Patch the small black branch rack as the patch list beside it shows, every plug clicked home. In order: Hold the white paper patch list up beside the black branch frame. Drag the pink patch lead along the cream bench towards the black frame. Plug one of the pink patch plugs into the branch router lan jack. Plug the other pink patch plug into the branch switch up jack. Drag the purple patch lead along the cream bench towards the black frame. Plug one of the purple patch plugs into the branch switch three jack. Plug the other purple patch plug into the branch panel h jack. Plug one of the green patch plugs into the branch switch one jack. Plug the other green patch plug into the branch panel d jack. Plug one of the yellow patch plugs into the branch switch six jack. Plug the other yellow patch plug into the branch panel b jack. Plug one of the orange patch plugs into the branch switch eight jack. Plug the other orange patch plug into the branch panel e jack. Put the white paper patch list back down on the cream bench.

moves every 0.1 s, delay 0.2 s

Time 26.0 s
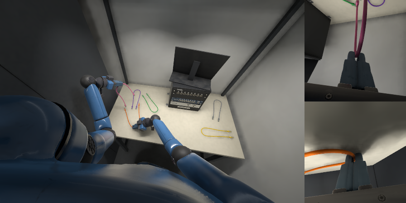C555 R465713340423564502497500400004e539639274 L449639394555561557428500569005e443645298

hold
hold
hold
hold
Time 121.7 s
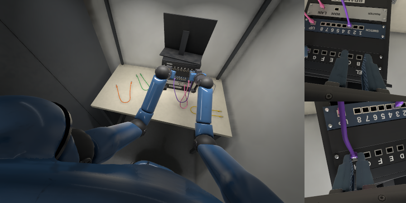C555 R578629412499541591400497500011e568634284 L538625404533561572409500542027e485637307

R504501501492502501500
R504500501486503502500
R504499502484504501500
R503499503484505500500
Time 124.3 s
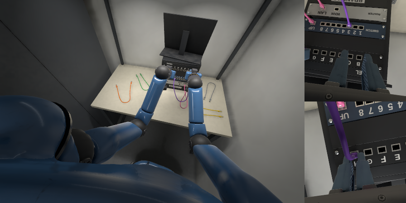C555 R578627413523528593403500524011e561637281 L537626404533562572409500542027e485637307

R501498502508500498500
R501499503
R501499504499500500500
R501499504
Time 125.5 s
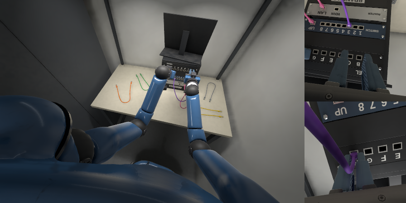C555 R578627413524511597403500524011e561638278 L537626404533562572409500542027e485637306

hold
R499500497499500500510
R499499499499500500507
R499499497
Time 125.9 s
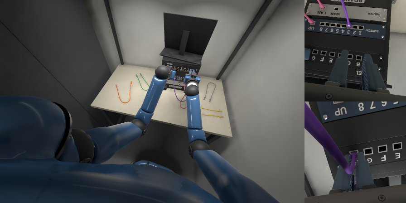C555 R578627413523511597403499524011e561638278 L537626404533562572409500542027e485637307

R498498494498500500500
R498498490494500501500
R497495487490501502503
R496489484487501503500
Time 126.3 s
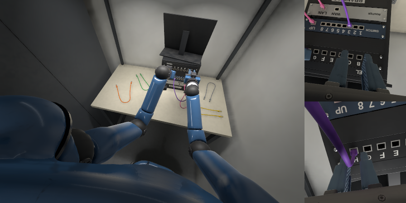C555 R577626411523515596403500524018e561639278 L537626404533561572409500542027e485637307

R495483482484500504500
R495478481484499504500
R495475482487500503500
R497479487490500502500
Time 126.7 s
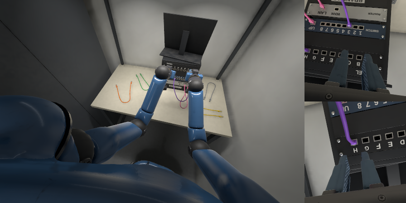C555 R575619403522537590403500524024e561637281 L537626404533561572409500542027e485637307

R498486492493500502500
R499492496
hold
hold
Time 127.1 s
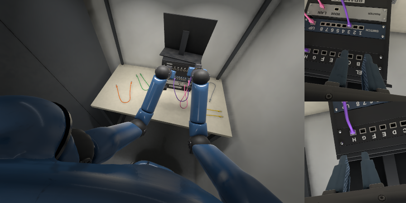C555 R574613399521547586403500524024e561634285 L537626404533562572409500542027e485637307

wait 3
R501500500
hold
R500500500
hold
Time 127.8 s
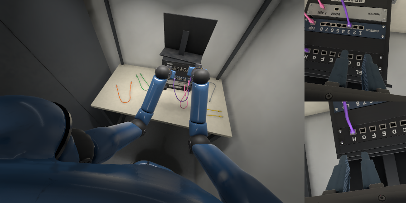C555 R574613399521547586403500524024e561633285 L537626404533562572409500542027e485637307

hold
R500501490499500500503 L497496497
R500504478 L493492493
R500507464498500500500 L490490488
R500508452497500501500 L490491485
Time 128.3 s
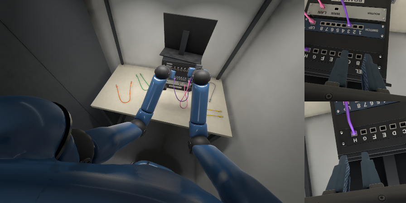C555 R574614394521548585403500524024e561636282 L536624402533562572409500542027e484637306

R500509447497500501500 L491497484
R501511446497500501500 L493504485
R501511447497500501500 L495508485
R501510450497501501500 L496508486
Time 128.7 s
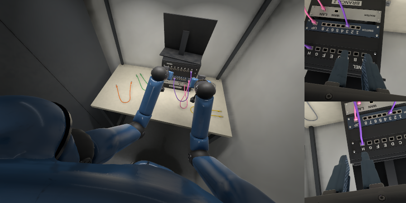C555 R574618372520551583403500524027e561645268 L532623396533561572409500542027e482640303

R501507461 L496506489
R501504474498500500500 L496503493
R500502487 L498501497
hold
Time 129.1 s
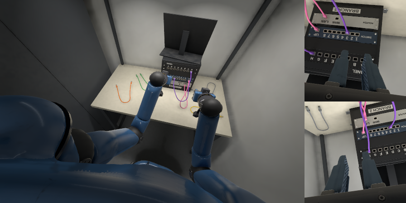C555 R575621354520554581403500524027e561650255 L530625391533561572409500542027e480643299

R500501500
hold
hold
B502501503
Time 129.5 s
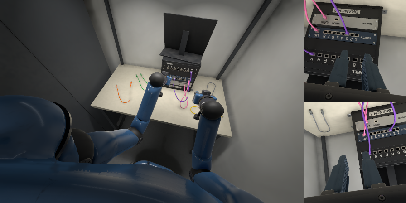C555 R575621354520555581403500524027e561650254 L530626391533562572409500542027e480643298

R500499500 B507503508
B513505513
B518506518
B522508522
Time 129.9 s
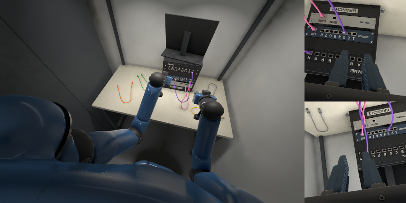C554 R575621354520554581403500524027e561650256 L530625391533561572409500542027e480643300

B525510526
B528512530
B530512533
B533513535
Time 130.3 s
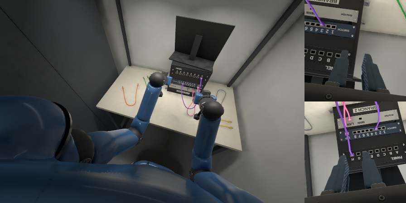C555 R575621354520555581403500524027e561650252 L530625391533561572409500542027e481643297

B534514536
B535514537
B534514537
B533513536
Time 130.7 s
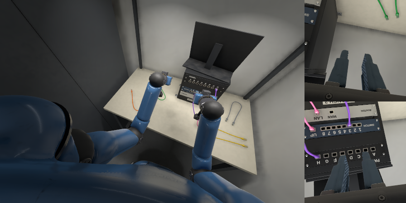C555 R575621354520555581403500524027e561650251 L530626391533562572409500542027e481643296

B531513533
B529512531
B527511528
B523508524
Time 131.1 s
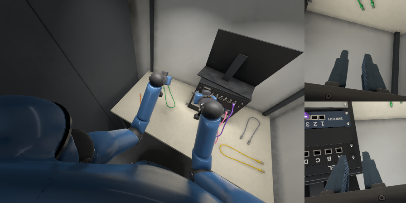C555 R575621354520555581403500524027e561650254 L530626391533562572409500542027e480643298

B518507520
B514505515
B510503510
B504501505
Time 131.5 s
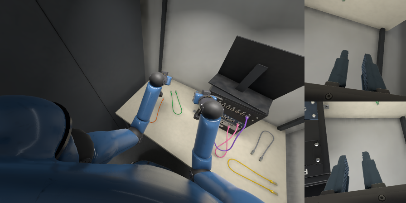C555 R575621354520555581403500524027e561650254 L530626391533562572409500542027e480643298

hold
hold
hold
hold
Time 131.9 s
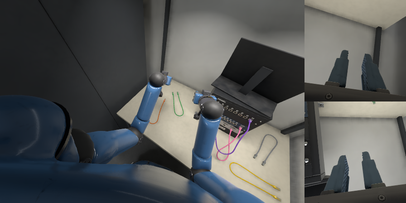C555 R575621354520555581403500524027e561650255 L530625391533561572409500542027e480643299

hold
R500505498 L503507501499498500500
R501510494499500500500 L508515501498495501500
R502517490498500500500 L514526501497492501500
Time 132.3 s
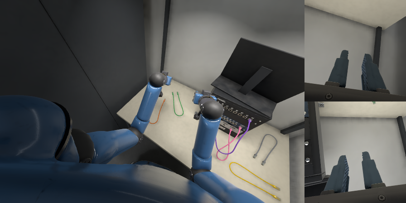C555 R575623353520555581403500524027e561650253 L531628391531562572408500539027e480643298

R503523487498500501500 L518534502497490501500
R503526486498500501500 L519538503496489502500
R503527486498500501500 L519539503495489502500
R503527486498500500500 L520539502495489501500
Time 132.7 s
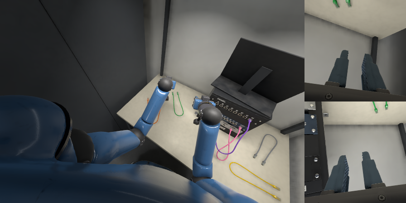C555 R576631348520557580403500524027e561653244 L538641392520566572404500527027e484643296

R503527486498500500500 L520538502496488500500
R503526486498500501500 L519538502496488500500
R503525487498501501500 L519535502496490500500
R502519490498500500500 L515528501496492500500
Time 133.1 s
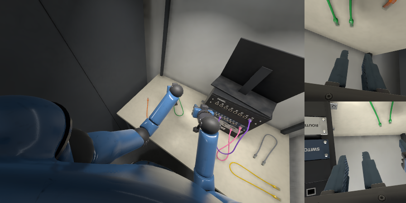C555 R577644342519560578403500524027e560654231 L547659394506572570400500509027e491640297

R501512493498500500500 L509519501497494500500
R500506497 L504509500
hold
hold
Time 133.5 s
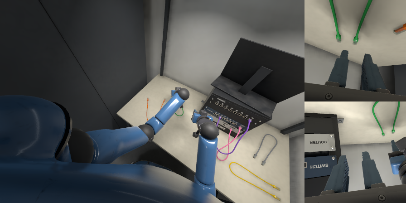C555 R578650339519562576403500525027e559654226 L551668394500574567400500499027e495637299

hold
L500504506502500500495
L500510513505500500500
R500500500 L500517521508500500500
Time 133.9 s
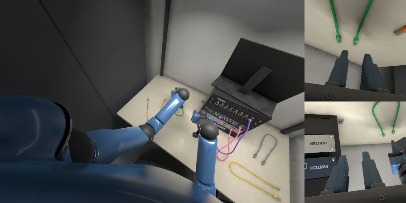C555 R578650339520562576403500525027e560654226 L551669396500573569400500500027e495637300

L500521526510499500500
L500522524509499500500
L500521518507500500500
L500514511
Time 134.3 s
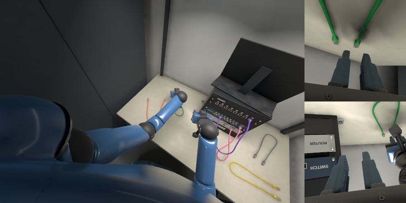C555 R578650339520562576403500525027e560654226 L551677405499564577400500498022e497634303

L500508504
L500503501
hold
hold
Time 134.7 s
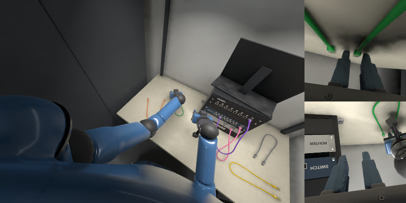C555 R578650339520562576403500525027e560654226 L552682408499562579400500499022e498633305

L500500499500500500490
hold
hold
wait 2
L500500500500500500497
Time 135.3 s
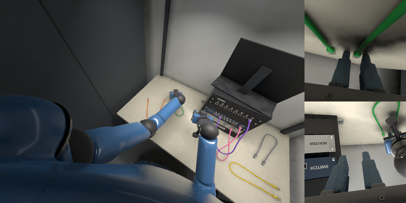C555 R578650339519562576403500525027e560654226 L552682408499562579400500499012e498633305

hold
L500500500500500500494
L500500500500500500494
L499501500
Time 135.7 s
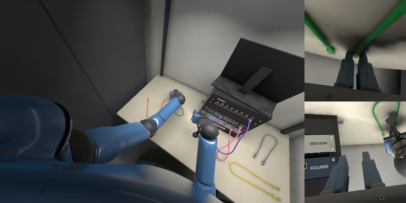C555 R578650339520562576403500525027e560654226 L552682408499562579400500499011e498633305

L499503500
hold
hold
L500503501497500500500
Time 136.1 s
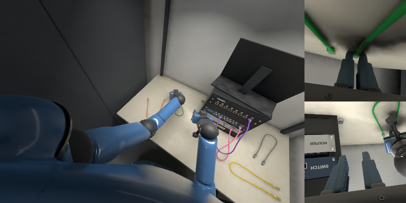C555 R578650339520562576403500525027e560654226 L552682408499561579400500499011e498633305

L500503501494500500500
hold
hold
R500501502 L499500500
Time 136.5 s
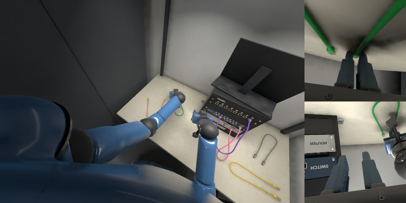C555 R578650339520562576403500525027e560654226 L552682408499565576400500499011e498632306

R498502506 L497498500499501500500
R495505516499500500500 L492495499500502500500
R491507526498500501500 L487493498501503500500
R488510534497500501500 L483494498501504500500
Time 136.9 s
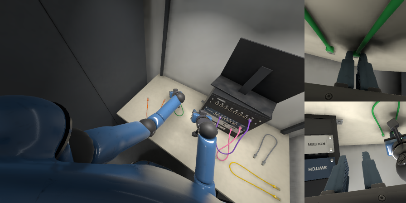C555 R577651342519562576403500525027e560654229 L550681408501565576400500501011e496634305

R487512539496501501500 L481496498501505500500
R486512540496501501500 L480498497501505500500
R486512540497500501500 L480497497501505500500
R486512540497500501500 L481497497501505500500
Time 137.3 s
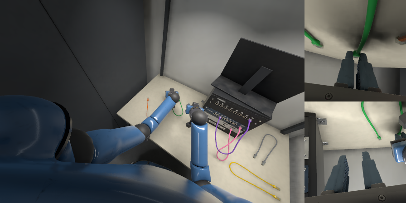C555 R570657361519567571403500526027e560652245 L541679406507564576400500509011e488640300

R487512540497501501500 L481497497501505500500
R487512540497500501500 L481497497501505500500
R486512540496500501500 L481497497501505500500
R486512539496500501500 L481497497502505500500
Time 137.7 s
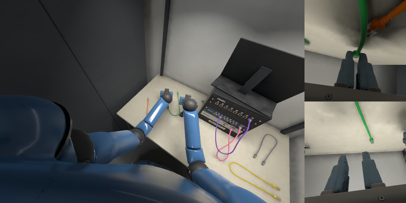C555 R565663380519571568404500526027e558647262 L532678405513563576401500517011e480645295

R488511537497500501500 L482498497502505499500
R491509528498501501500 L486498498501504500500
R493505518 L491498498500502500500
R496502509 L496499499500501500500
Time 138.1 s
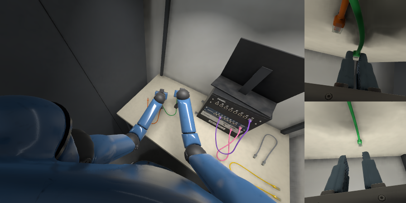C555 R560668394519574564404500528027e556639277 L525677404518562577403500523011e475648290

hold
R501500499
hold
hold
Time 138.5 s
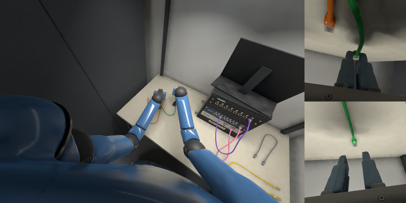C555 R559668396518574564404500527027e555638279 L524677404519562577403500524011e474648290

hold
R501504505501500499495
R503510512504501499500
R506517519507502498500
R507522524510503497500
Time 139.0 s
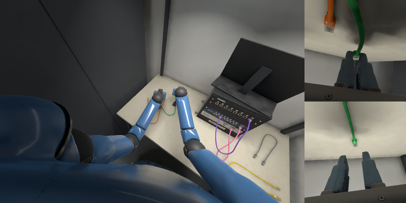C555 R559669397519573566404500528027e555637280 L525677404519562577403500524011e474648290

R506522523509503497500
R504520517507502498500
R502514510
R501508503
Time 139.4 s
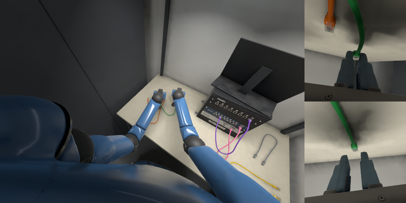C555 R562679407525564573405500532022e555633285 L525677404519562577403500524011e474648290

R500503500 L500499499
hold
hold
R500499500500500500489
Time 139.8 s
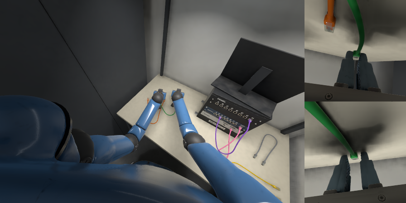C555 R563682409525562574405500532022e555632287 L525677404519562577403500524011e474648290

hold
hold
hold
R500500500
R500502500
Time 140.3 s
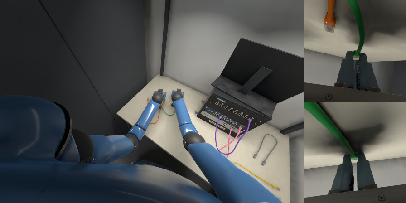C555 R563682409525562574405500532012e555632286 L525677404519562577403500524011e474648290

R500503500
hold
hold
R500503500500500500494
R500503500500500500494
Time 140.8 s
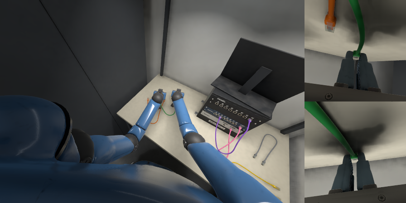C555 R563682409525562575405500532012e555632287 L525677404519562577403500524011e474648290

R500503500499500500494
hold
hold
R500503500497500501500
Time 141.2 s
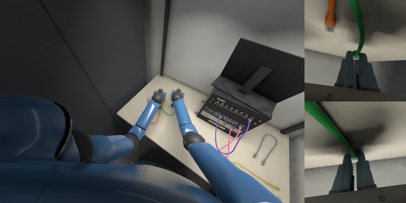C555 R563682409525562575405500532011e555632287 L525677404519562577403500524011e474648290

R500503500495500502500
R500503500496500501500
hold
hold
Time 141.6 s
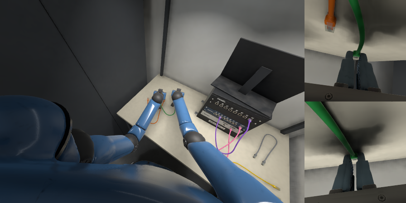C555 R563682409524565572405500532011e555631288 L525677404519562577403500524011e474648290

R500496499 L500494500
R500488499 L500486500
R500476495 L500476500
R500466488 L500466500
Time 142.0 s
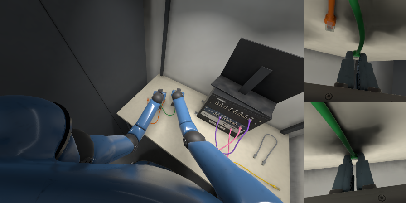C555 R563681409524565572405500532011e555631287 L525675404519562577403500524011e474648290

R500460481 L500460500
R500458475 L500458500
R500458473 L500459500
R500458473 L500458500
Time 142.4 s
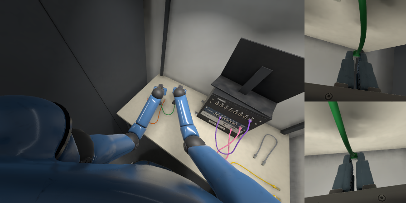C555 R563666403524566572405500532011e555637280 L525660404519562577403500524011e476646293

R500459473 L499458500
R500459472 L500458500
R500458472 L500459500
R501460474 L500461500
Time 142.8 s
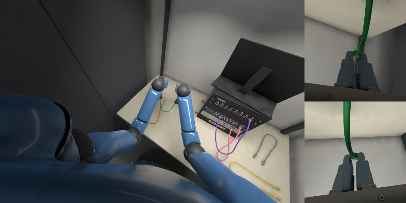C555 R562647390524565572405500532011e555641274 L524641404519562577403500524011e479643299

R501470480 L500470500
R500480487 L500480500
R500490494 L500490501
hold
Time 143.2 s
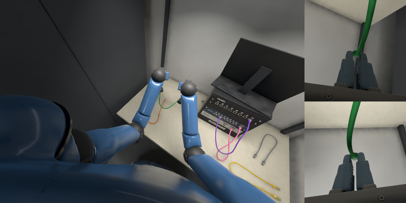C555 R563632380524565572405500532011e555641274 L524626404519562576403500524011e482639305

hold
R500499500
hold
hold
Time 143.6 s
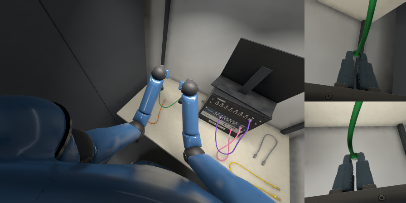C555 R563631379524566571405500532011e555641274 L524624404519562577403500524011e483639306

L500500499
hold
hold
hold
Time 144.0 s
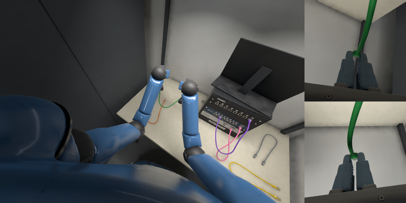C555 R563630379524565572405500532011e555641274 L524625404519562577403500524011e483639305

B498501498
B491505490
B480512478
B470520466
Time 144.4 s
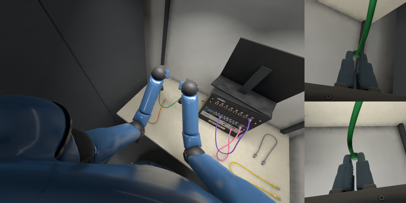C555 R562631379524566571405500532011e554641273 L524625404519562576403500524011e482639304

B463525460
B462525458
B466522462
B475517470
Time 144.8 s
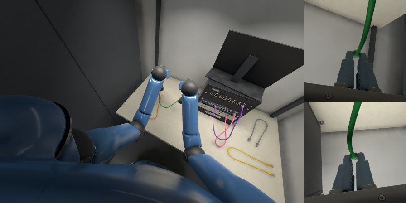C554 R563630379524565572405500532011e555641275 L525624404519561577403500524011e483639306

B486510483
hold
hold
hold
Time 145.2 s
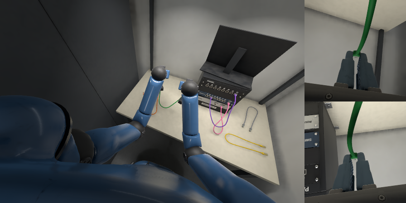C554 R563630379524565572405500532011e556641275 L525624404519561577403500524011e483639306

hold
hold
hold
hold
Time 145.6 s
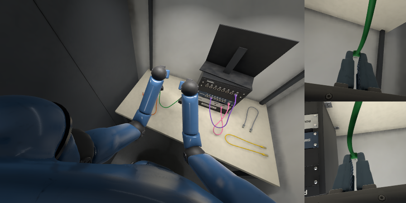C555 R563630379524565572405500532011e555641275 L524624404519562577403500524011e483639306

hold
hold
hold
hold
